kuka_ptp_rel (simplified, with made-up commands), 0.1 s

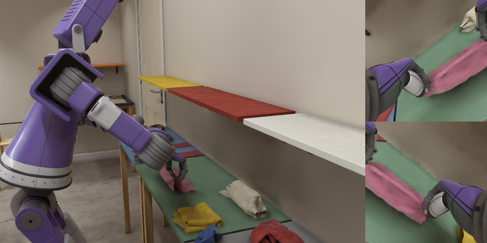R joints 66 20 -89 104 8 -82 85, 427 39 60, 6 1 -100, 100 7 6, 0, tips 16 41 123, 21 56 125, 4 55 124, -13 51 122. L joints 19 53 -29 116 18 -55 45, 426 253 60, 6 0 -100, -100 5 -6, 0, tips 16 -42 122, 21 -56 124, 4 -57 125, -13 -53 122. Torso joints 491. Base. Camera 17 -1287 605, 31 93 -22, 95 -32 -2

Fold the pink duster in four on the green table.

R: PTP_REL {A1 -0.77, A2 0.08, A3 -0.26, A4 0.13, A5 -0.36, A6 0.04, A7 0.31}
L: PTP_REL {A1 -1.22, A2 0.13, A3 0.06, A4 0.25, A5 -0.69, A6 0.37, A7 0.48}
